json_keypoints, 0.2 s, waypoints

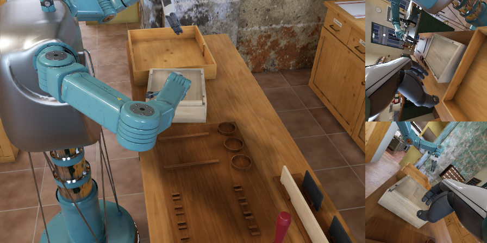R 409 -101 187, 10 35 -93, 32 87 37, 26, tips 15 26 124, 21 67 126, 4 67 125. L 542 324 242, 45 -14 -88, 28 96 0, 62, tips 15 -8 124, 21 -85 125, 4 -85 125. Base. Camera 118 -1172 924, 23 76 -61, 96 -28 0
{"right": {"points": [396.3, -143.1, 298.5, 401.3, -121.0, 178.5, 416.2, -80.7, 195.4], "thumb": [15.0, 26.2, 124.2], "index": [21.0, 67.3, 125.7], "middle": [4.0, 67.5, 125.3]}, "left": {"points": [488.2, 340.3, 348.3, 553.7, 363.4, 242.2, 530.6, 284.7, 242.5], "thumb": [15.1, -7.7, 123.8], "index": [20.9, -85.0, 125.2], "middle": [3.8, -84.6, 124.9]}, "base": [0.0, 0.0, 0.000]}

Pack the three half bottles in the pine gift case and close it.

{"right": {"points": [396.3, -144.7, 299.9, 400.9, -122.7, 179.8, 415.7, -82.3, 196.6], "thumb": [14.9, 26.4, 124.2], "index": [21.0, 67.2, 125.7], "middle": [4.0, 67.9, 125.3]}, "left": {"points": [488.5, 340.4, 348.2, 553.8, 363.4, 242.1, 530.9, 285.0, 242.4], "thumb": [14.9, -8.1, 123.8], "middle": [3.8, -84.4, 124.9]}}
